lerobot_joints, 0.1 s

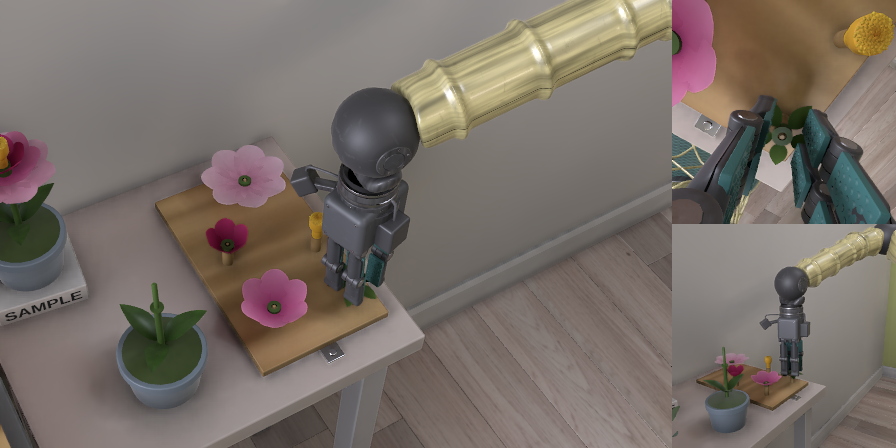R joints 136 55 49 130 -71 -74 65, 547 -233 47, 0 0 -100, -2 -100 0, 25. Torso joints 408. Camera 188 337 951, 36 -52 -77, -77 -64 7
{"j1.pos": 136.4, "j2.pos": 55.1, "j3.pos": 48.7, "j4.pos": 130.5, "j5.pos": -71.2, "j6.pos": -74.1, "j7.pos": 64.5, "grip.pos": 23, "t1.pos": 408.0}

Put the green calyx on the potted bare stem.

{"j1.pos": 136.4, "j2.pos": 55.0, "j3.pos": 48.7, "j4.pos": 130.5, "j5.pos": -71.2, "j6.pos": -74.0, "j7.pos": 64.6, "grip.pos": 23, "t1.pos": 408.0}
